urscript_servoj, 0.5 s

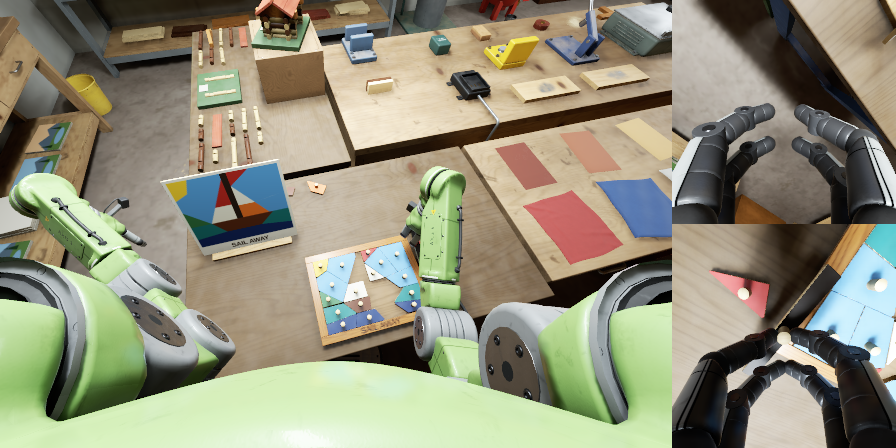R joints 6 -21 52 79 125 140 -17, 436 -237 76, 0 -1 -100, -73 69 -1, 8, tips 18 -12 147, 18 13 146, -18 7 147, -18 -5 147. L joints 53 8 55 40 46 -128 54, 382 591 110, 0 0 -100, -49 -87 0, 17, tips 18 17 146, 18 -16 146, -18 -16 146, -18 16 146. Torso joints 819. Base. Head 0 62. Camera 97 2 787, 47 0 -88, 0 -100 0
servoj([0.1067, -0.3698, 0.9031, 1.3720, 2.1870, 2.4481, -0.2972]) # right
rq_move(238) # right
set_thumb([0.018, -0.012, 0.147]) # right
set_index([0.018, 0.013, 0.146]) # right
set_middle([-0.018, 0.007, 0.147]) # right
set_ring([-0.018, -0.005, 0.147]) # right
servoj([0.9170, 0.1343, 0.9530, 0.7002, 0.8006, -2.2373, 0.9412]) # left
rq_move(220) # left
set_thumb([0.018, 0.017, 0.146]) # left
set_index([0.018, -0.016, 0.146]) # left
set_middle([-0.018, -0.016, 0.146]) # left
set_ring([-0.018, 0.016, 0.146]) # left
set_torso([0.819])
set_base([0.000, 0.000, 0.0000])
set_head([0.0047, 1.0815])

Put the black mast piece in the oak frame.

servoj([-0.2961, -0.4772, 0.8696, 1.5368, 2.1659, 2.4915, -0.0220]) # right
rq_move(255) # right
set_thumb([0.018, -0.006, 0.145]) # right
set_index([0.018, 0.005, 0.144]) # right
set_middle([-0.018, -0.002, 0.143]) # right
set_ring([-0.018, 0.004, 0.143]) # right
servoj([0.9181, 0.1299, 0.9573, 0.7024, 0.8033, -2.2400, 0.9421]) # left
set_base([0.000, 0.000, 0.0001])
set_head([0.0068, 1.0787])
